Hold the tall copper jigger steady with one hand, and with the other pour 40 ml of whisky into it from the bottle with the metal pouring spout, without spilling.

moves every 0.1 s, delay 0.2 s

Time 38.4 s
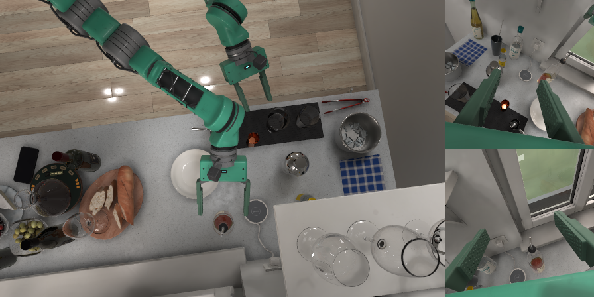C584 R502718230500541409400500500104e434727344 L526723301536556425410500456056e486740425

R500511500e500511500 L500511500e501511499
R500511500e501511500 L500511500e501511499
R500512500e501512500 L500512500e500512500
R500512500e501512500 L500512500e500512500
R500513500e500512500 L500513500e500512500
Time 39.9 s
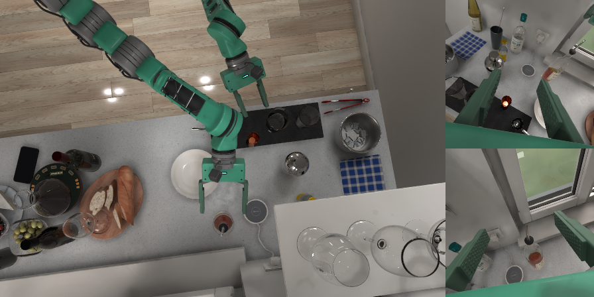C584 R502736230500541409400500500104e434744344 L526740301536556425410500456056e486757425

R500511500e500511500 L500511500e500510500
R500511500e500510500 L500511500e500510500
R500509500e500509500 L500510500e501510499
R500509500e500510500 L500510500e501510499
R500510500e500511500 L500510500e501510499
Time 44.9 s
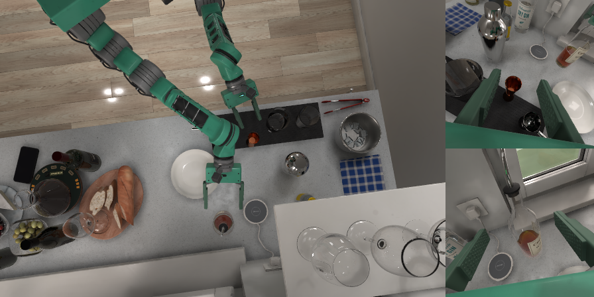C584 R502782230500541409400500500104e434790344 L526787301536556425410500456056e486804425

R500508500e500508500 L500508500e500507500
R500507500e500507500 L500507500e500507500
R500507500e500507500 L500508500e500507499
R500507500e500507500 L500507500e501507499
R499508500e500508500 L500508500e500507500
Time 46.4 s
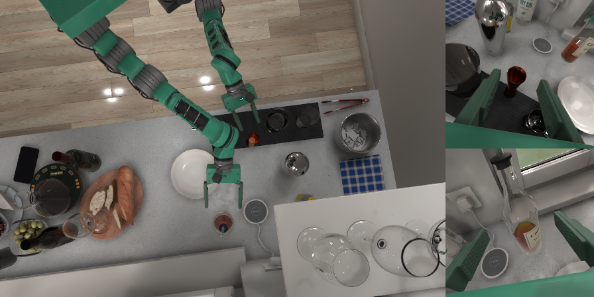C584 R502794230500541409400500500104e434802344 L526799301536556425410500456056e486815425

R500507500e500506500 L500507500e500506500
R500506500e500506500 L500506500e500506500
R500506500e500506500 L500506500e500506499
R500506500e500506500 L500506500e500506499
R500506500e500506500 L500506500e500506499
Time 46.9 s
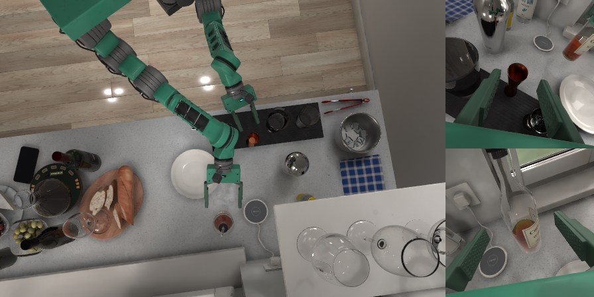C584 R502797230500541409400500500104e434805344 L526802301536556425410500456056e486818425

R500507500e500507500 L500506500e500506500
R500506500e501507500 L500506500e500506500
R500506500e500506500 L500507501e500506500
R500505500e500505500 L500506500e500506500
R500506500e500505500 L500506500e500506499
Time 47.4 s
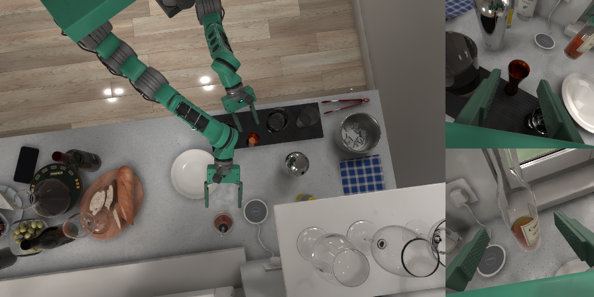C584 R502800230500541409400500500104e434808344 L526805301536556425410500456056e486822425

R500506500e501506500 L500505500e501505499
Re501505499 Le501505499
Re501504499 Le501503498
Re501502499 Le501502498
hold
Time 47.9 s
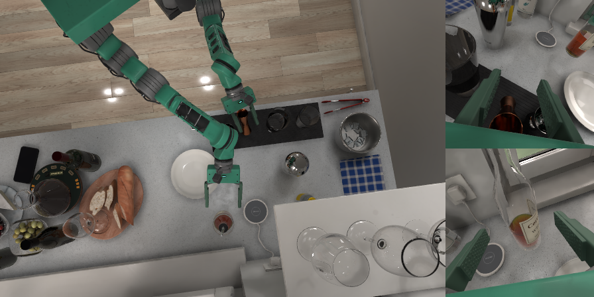C584 R502803230500541409400500500104e434811344 L526808301536556425410500456056e486825425

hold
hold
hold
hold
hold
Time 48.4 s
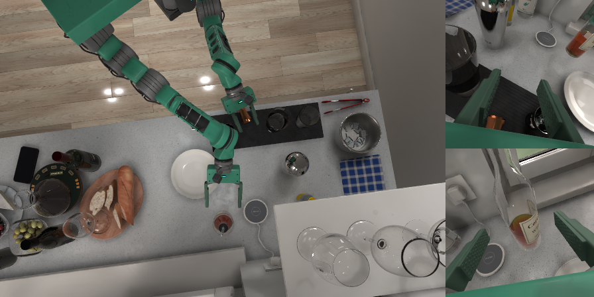C584 R502803230500541409400500500104e434812344 L526808301536556425410500456056e486825425

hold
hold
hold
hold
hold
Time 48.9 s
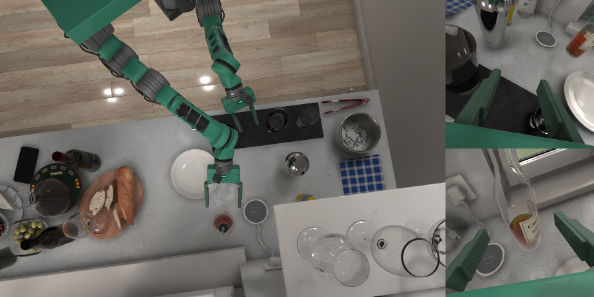C584 R502803230500541409400500500104e434812344 L526808301536556425410500456056e486825425

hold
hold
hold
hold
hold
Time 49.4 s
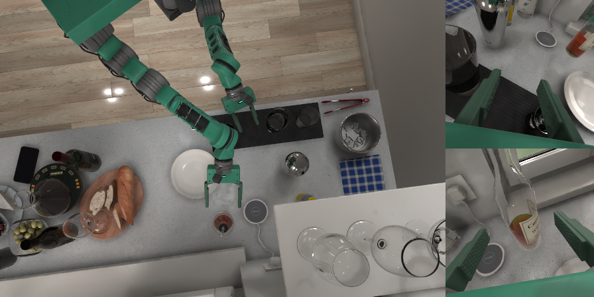C584 R502803230500541409400500500104e434812344 L526808301536556425410500456056e486825425

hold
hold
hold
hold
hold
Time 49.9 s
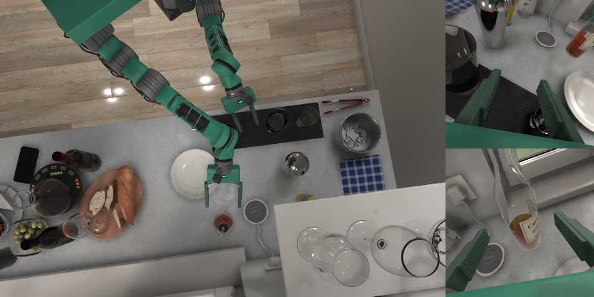C584 R502803230500541409400500500104e434812344 L526808301536556425410500456056e486825425

hold
Re502505499 L498496503502500500500e501502495
L497491507503500501500e501499494
Re501503499 L495484511504500502500e501491495
L494479515506500503500
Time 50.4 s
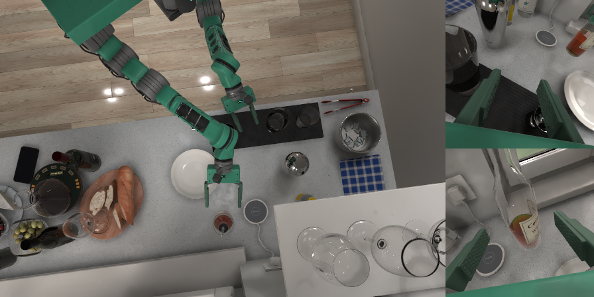C584 R502803230500541409400500500104e434813343 L526806302536557426410500456056e486826423

L491475520508500504500e502484489
L489474525511500505500e503485484
Re500501500 L488478530513500506500e503483485
Re500501500 L488485533514500507500e503482489
L489492532514500507500
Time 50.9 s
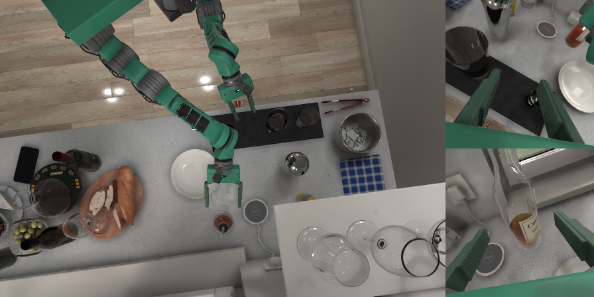C584 R502803230500541409400500500104e434814343 L522795311532568434410500457056e487820420

L489494528513500506500e501483495
L491494523511500505500
Re500501500 L492495518509500504500e501487498
L495497514507500503500
L496498510505500502500
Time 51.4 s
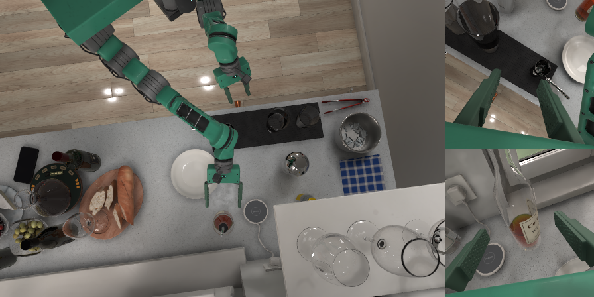C584 R502803230500541409400500500104e435814343 L516791325524583450410500457056e488811417

L498499506
L499500502501500501500
hold
hold
hold
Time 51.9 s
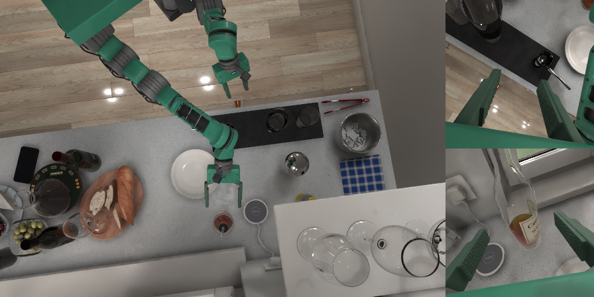C584 R502803230500541409400500500104e435814343 L515790329522587455410500457056e488807418

R495499506500498500500
R491498512500496501500
R484498520500494501500
R480497526500493500500
R474495533500491500500
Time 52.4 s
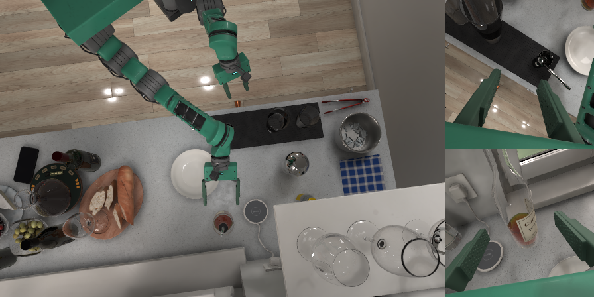C584 R499802235504541409400500495104e431818346 L515790329521587455410500457056e488807417

R470493538501489500500
R468493542501488500500
R468493543501487500500
R468494542500487501500
R467493542500488501500
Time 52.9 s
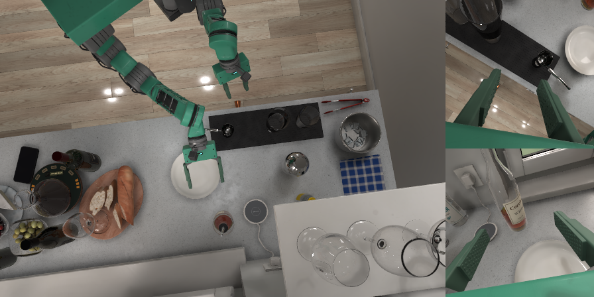C584 R486799252520541411402500479104e418829356 L515790329521587455410500457056e488807417

R470494539501489500500
R474494534501490500500
R479495528501492500500
R483497523501494501500
R487497517500495500500
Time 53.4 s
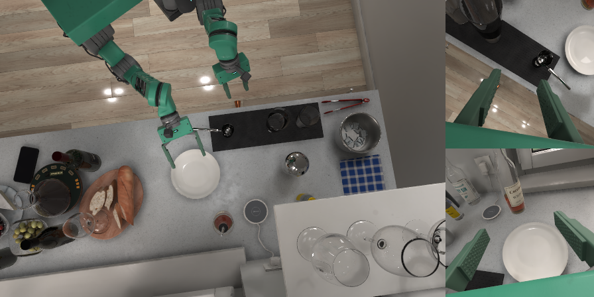C584 R471796271537541417409500459104e401837369 L515790329521587455410500457056e488807417

R491498512500496500500
R495500507
hold
hold
hold
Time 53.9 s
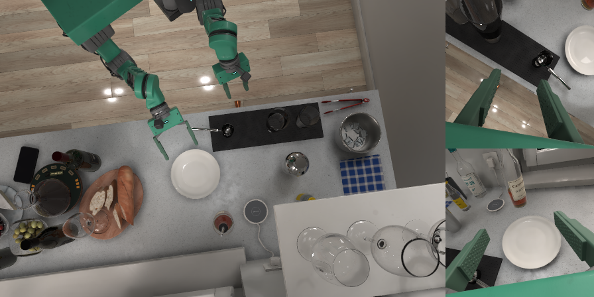C584 R466795278542542420412500453104e395839374 L515790329521587455410500457056e488807417

hold
B500501499
B499505497
B498511494
B497517491
B497523487
B496528484
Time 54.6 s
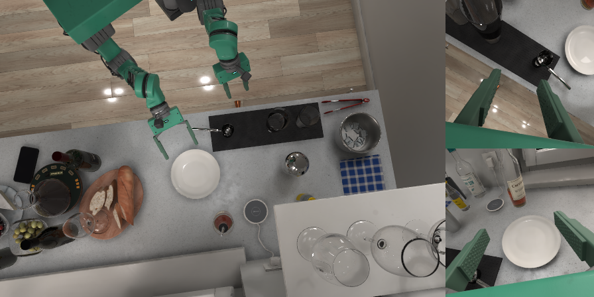C584 R466795279542542419411500454104e396839376 L515790330521587455409500458056e489807419

B495534481
B494539478
B494544475
B494548472
B493553470
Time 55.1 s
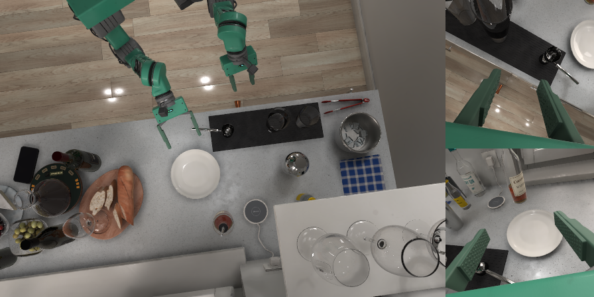C584 R468795290536542417408500460104e407839394 L521790337518587454407500464056e503807428

B493557468
B492562465
B492564464
B491568462
B491570460
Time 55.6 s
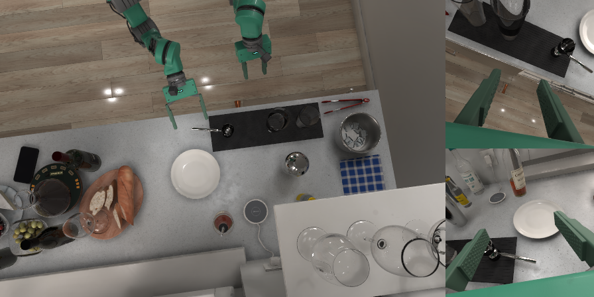C584 R474795305527542413405500470104e421839413 L531790346513587452404500474056e521807438

B491573458
B491574458
B491576458
B491576457
B491577456
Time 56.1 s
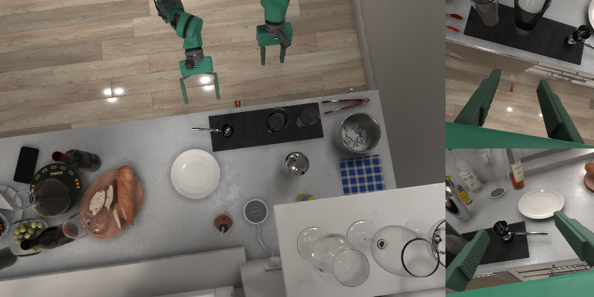C584 R484795326514542410401500484104e448839440 L547790358506587451401500488056e550807451

B491576457
B491575458
R499499499 B491576457
B491574458
B491572459
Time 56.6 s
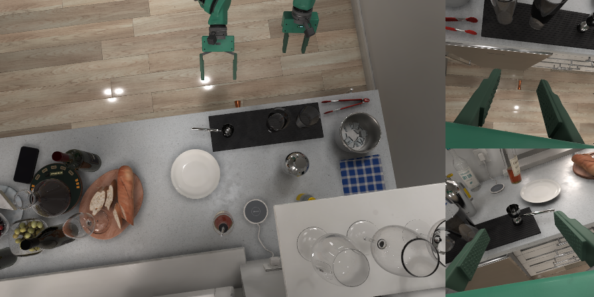C584 R499795346500542409400500500104e481839464 L566790368498587450400500504056e583807459

B491569461
B492566462
B492564464
B492560466
B493556469
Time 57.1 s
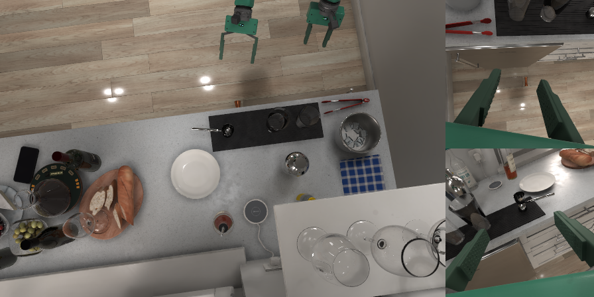C584 R515795363487542410401500514104e514839482 L585790375491587451402500518056e615807462

B493551471
B494547473
B494543476
B495537479
B495532482
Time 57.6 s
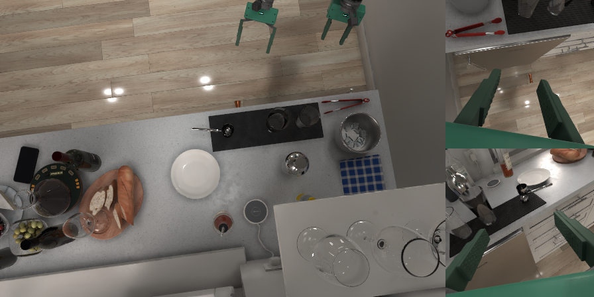C584 R530795374476542412404500526104e546839494 L601790378485587453405500530056e643807461

B496526485
B497521488
B498515491
B498509495
hold
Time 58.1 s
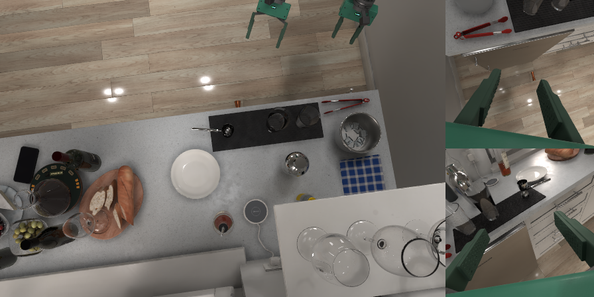C584 R538795379471542414405500532104e559839497 L609790379482587454407500536056e654807459

hold
hold
hold
hold
hold
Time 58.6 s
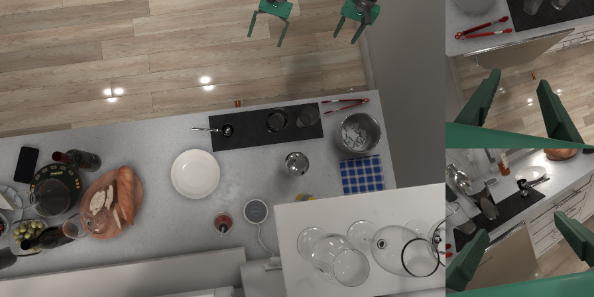C584 R538795380470542414405500532104e559839497 L609790379482587454407500536056e655807459

hold
hold
L501500499
L502501497499500499500
L505501495498499498500
L507501493497499496500
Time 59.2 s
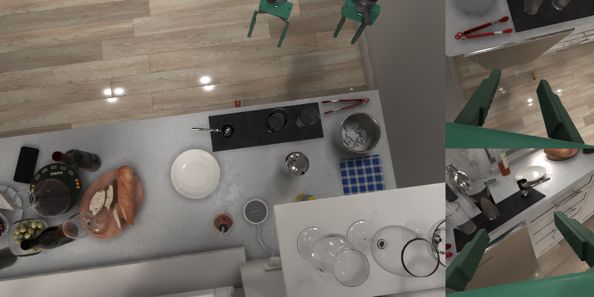C584 R538795380470542414405500532104e560839497 L609790379482587454407500536056e655807459

L510501490497499495500
L512502487496498494500
L515502484495498493500e502501500
L517501482493498491500e502501501
L520500480492498490500e502502501
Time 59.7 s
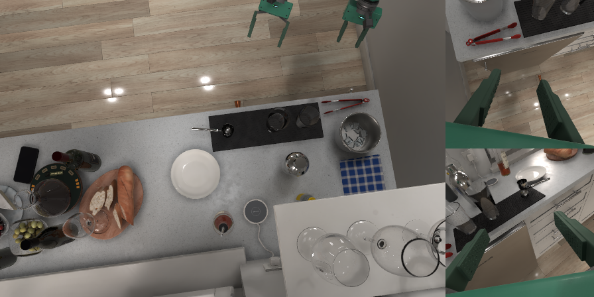C584 R538795380470542414405500532104e560839497 L613791374489585449406508534056e655808459

L521500479492498489500e502503500
L523498477491498488500e502503500
L525496475490498487500e502503500
L526495474490498486500e502504500
Re500501500 L526492473489498485500e502502501
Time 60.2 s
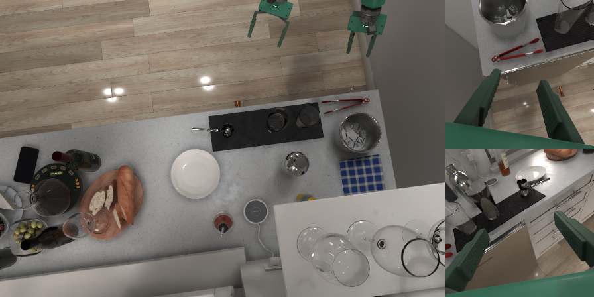C584 R538795380470542414405500532104e560838498 L623791364506579438409529529056e656809459

L526489473488498484500e502504500
L525486473487499483500e502505500
L524483472486500482500e503505500
L522481472486500480500e503504501
L519480473486501480500e503504502
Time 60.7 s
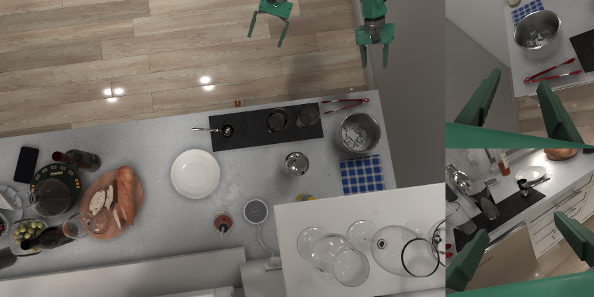C584 R538795380470542414405500532104e560839497 L637786350527561425420557518056e657810459

L515478474486502479500
L511475475485504478500
L506474476485505477500
L500474477485506477500
L494475478486507476500
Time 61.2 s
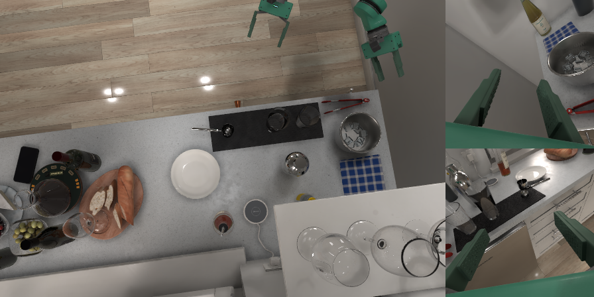C584 R538795380470542414405500532104e560838498 L646775337541528413446584502056e658813459

L488475480486508475500
L483476482486509474500
L477479483487511472500
L473483484488511470500
L469487486489511468500
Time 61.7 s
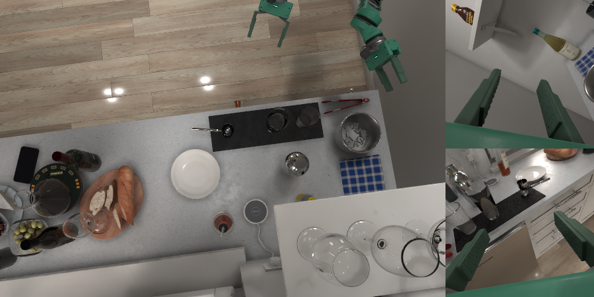C584 R538795380470542414405500532104e560838498 L642763326533490406485598484056e659817457

L466491487490511465500
L466495488491510463500
L466501489491509461500
L465505490491509460500
L466511491491509459500
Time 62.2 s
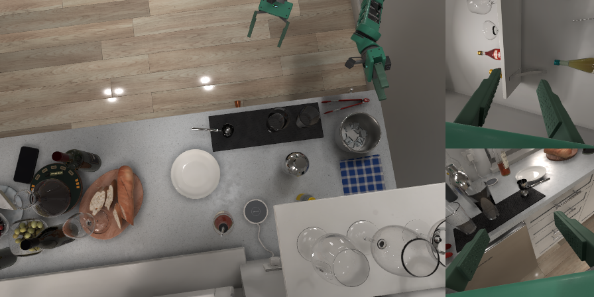C584 R538795380470542414405500532104e560838498 L627757318501463407535587465056e661820456

L468517493490509460500e507489493
L471521496490510462500
L473526498492512464500
L476524502493514468500
L480526505495515472500
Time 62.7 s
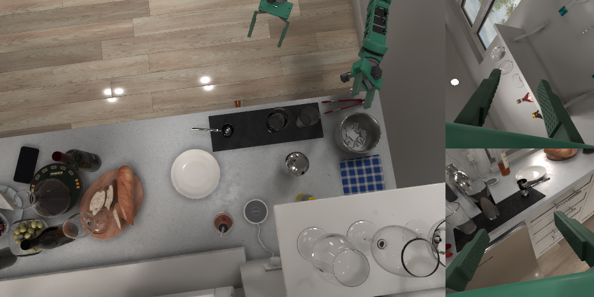C584 R538795380470542414405500532104e560839498 L610764314459462417574540446056e664815453

L484525508497516476500
L487524510500516479500
L491524512502517481500
L496523513504516483500e505493488
L500523514505515484500e505495488
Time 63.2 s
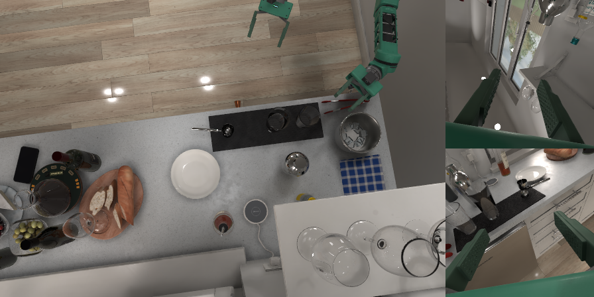C584 R538795380470542414405500532104e560839497 L600776317426483434566500425056e667812448

L504524515506514484500e506494488
L509523515507513484500e506492489
L513525514508512484500e506493489
L516524514508511484500e506493490
L520524513507509484500e506493491
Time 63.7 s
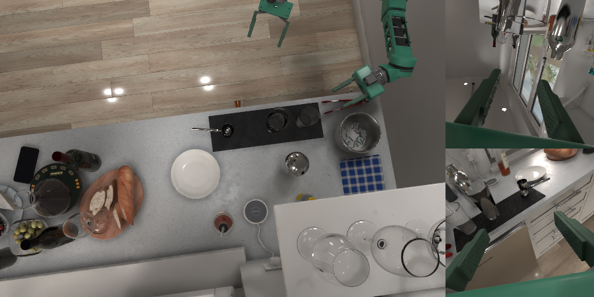C584 R538795380470542414405500532104e559839497 L602789325411515457542492410056e670809441

L522522512507508484500e506492492
L525523511507507484500e506493492
L526520510506506485500e505493492
L528519508506505485500e505494493
L528517508506504486500e505493494
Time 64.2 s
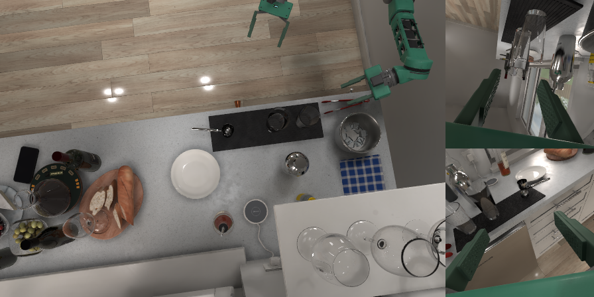C584 R538795380470542414405500532104e560839497 L611800331413541472528494404056e673806437

L528516507505503487500e505494495
L527514506505502488500e505494495
L526512505504502488500e504495495
L524509505503502489500e503495496
L523509504503502490500e503496496
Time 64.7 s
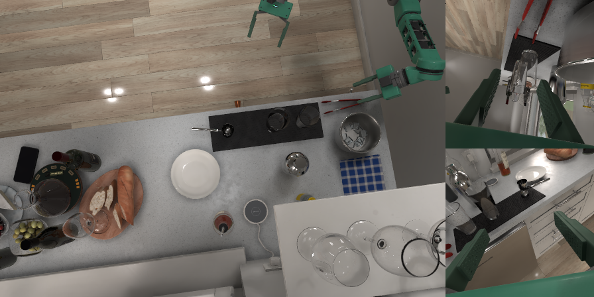C584 R538795380470542414405500532104e560839497 L627809335425564483520498402056e676802434

L521507503503501492500e503496497
L519506502503501493500e503496497
L516505502502500494500e502497498
L512504502501500494500e501498499
L509503502501500496500e501499499
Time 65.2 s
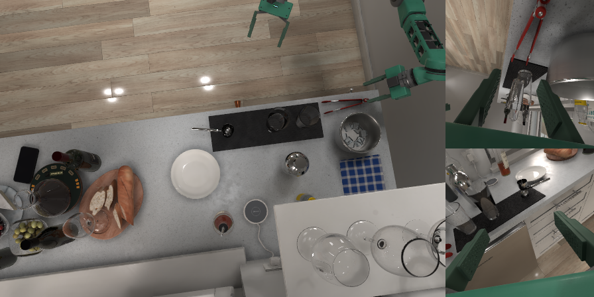C584 R538795380470542414405500532104e560839497 L637813337434575488518500402056e677801432

L506501501501501498500e501498499
Le501499499
L501500500500500499500
L500500500
hold
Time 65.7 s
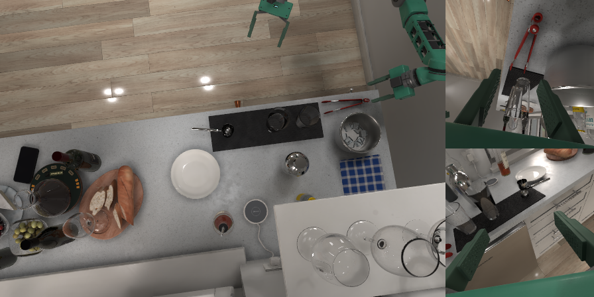C584 R538795380470542414405500532104e559839497 L641814337439578490517500401056e678800432

hold
L498506499
L495512498
L491520496
L488525494
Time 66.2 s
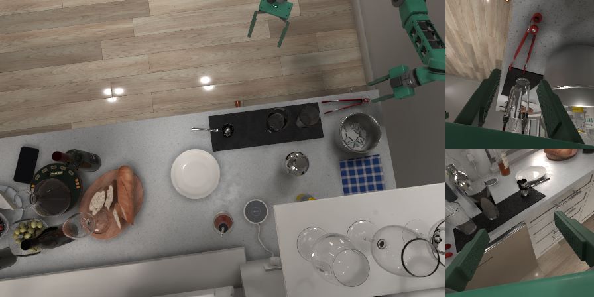C584 R538795380470542414405500532104e559839497 L641816337440579489517500402056e677801432

L486532494
L487534494500501500500
L491532496
L496524498499500500500
L499518499
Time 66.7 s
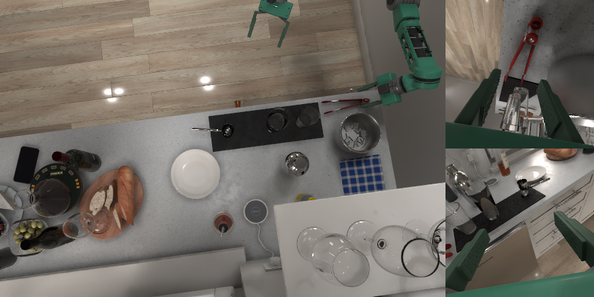C584 R538795380470542414405500532104e559839497 L635829335439579490517501401056e675807431

L500515500
L500510500
L500508500
L500506500
L500505500
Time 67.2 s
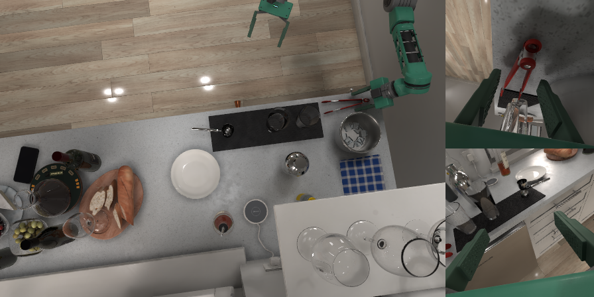C584 R538795380470542414405500532104e559839497 L634838334439579490517500401056e675811432

hold
L500501500
L500500500500500500471
hold
hold
hold
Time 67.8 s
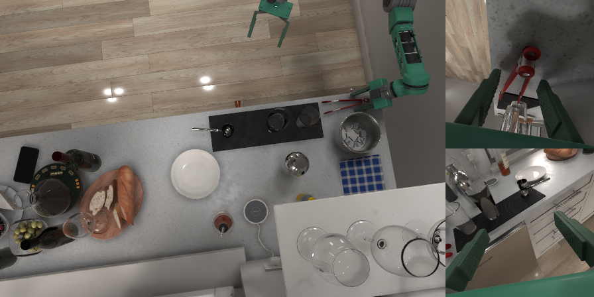C584 R538795380470542414405500532104e559839497 L634840334439579489517500401056e675812433

hold
hold
hold
hold
hold
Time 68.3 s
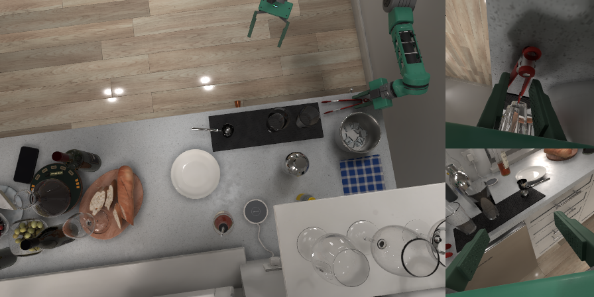C584 R538795380470542414405500532104e559839497 L634840334439579489517500401027e675812433

hold
L500500500500500500515
hold
hold
hold
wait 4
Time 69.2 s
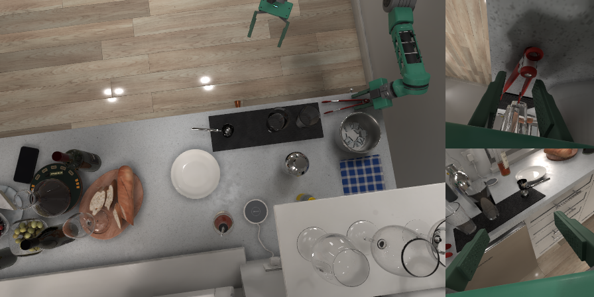C584 R538795380470542414405500532104e559839497 L634840334439579489517500401042e675812433

L498501500
L495503500
L493505499
L492506499
L494504499
hold
